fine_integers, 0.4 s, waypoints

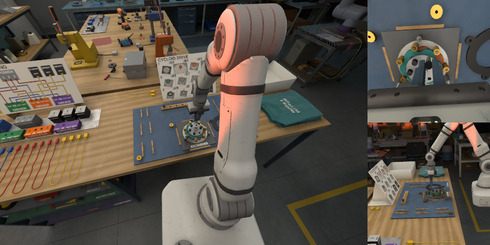R 492 8 103, 1 0 -100, 16 -99 0, 12. Base. Head -6 52. Camera -3 142 708, 61 -7 -79, -11 -99 0
49232,794,10258,-31274,-2594,-114,1248,0,0,0,-1124,9056

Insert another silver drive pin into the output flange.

48027,883,9729,-31264,-2578,-36,49,-21,-2,-2,-1131,9055
